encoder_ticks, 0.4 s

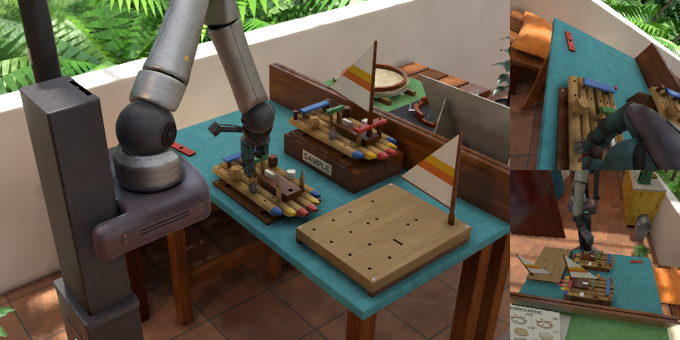R joints -26 45 -18 125 -66 -41 27, 414 156 141, 0 -1 -100, 51 86 -1, 4, tips 16 38 124, 24 56 126, 7 58 126, -10 42 56, -22 42 51. Torso joints 820. Base. Camera -421 -1022 986, 51 70 -50, 80 -60 -3
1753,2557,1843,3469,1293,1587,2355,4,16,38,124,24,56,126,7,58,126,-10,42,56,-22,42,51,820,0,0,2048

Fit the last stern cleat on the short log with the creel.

1612,2582,1940,3329,1381,1755,2473,0,16,47,122,23,52,124,6,51,123,-10,43,56,-22,42,51,819,0,0,2048
